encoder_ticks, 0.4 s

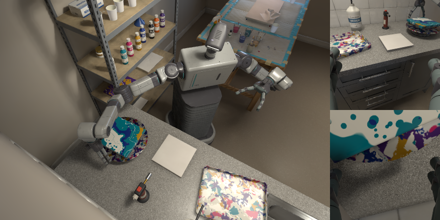R joints 73 76 -31 70 72 -115 -42, 493 -761 1015, 0 0 -100, 88 47 0, 126, tips 0 -75 146, 12 74 147, -12 74 147. L joints 35 51 3 135 -80 61 -106, 439 109 1154, 40 -88 -26, -91 -41 -3, 126, tips 0 75 145, 12 -74 147, -12 -74 147. Torso joints 173. Camera 1010 -521 2035, -57 14 -81, 24 97 0
2878,2918,1693,2844,2868,744,1571,126,0,-75,146,12,74,147,-12,74,147,2442,2633,2081,3582,1135,2744,842,126,0,75,145,12,-74,147,-12,-74,147,173

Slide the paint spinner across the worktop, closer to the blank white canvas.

2769,3022,1706,2925,2935,828,1705,126,0,-75,146,12,74,147,-12,74,147,2441,2633,2082,3583,1135,2744,842,126,0,75,145,12,-74,147,-12,-74,147,173
